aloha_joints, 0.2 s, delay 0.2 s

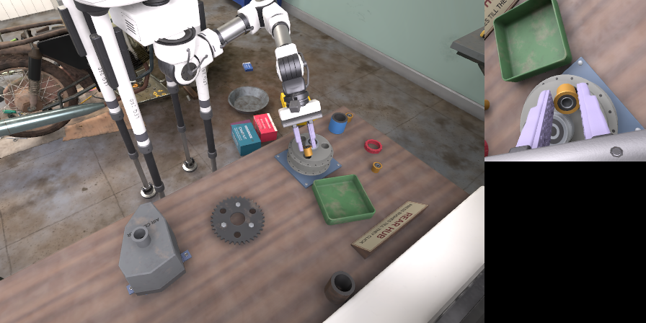R joints -91 102 82 129 93 57 -6, 696 119 117, 56 -14 -82, -55 -80 -24, 27. Torso joints 529. Base. Camera 1015 -418 740, -49 43 -76, 66 75 0
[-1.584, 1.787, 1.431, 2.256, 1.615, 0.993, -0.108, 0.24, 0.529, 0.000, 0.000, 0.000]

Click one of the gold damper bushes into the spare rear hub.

[-1.409, 1.899, 1.450, 2.058, 1.361, 1.228, -0.025, 0.16, 0.529, 0.000, 0.000, 0.000]
